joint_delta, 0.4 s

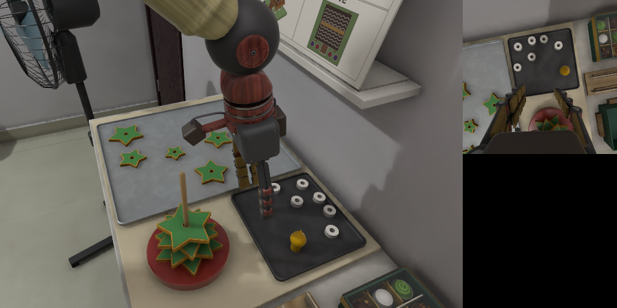R joints 9 28 23 80 1 40 -2, 722 -100 99, 17 -1 -99, -13 -99 -1, 67. Torso joints 233. Camera 518 -402 497, 34 68 -65, 91 -41 4

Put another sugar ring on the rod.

R483613468380490521520465
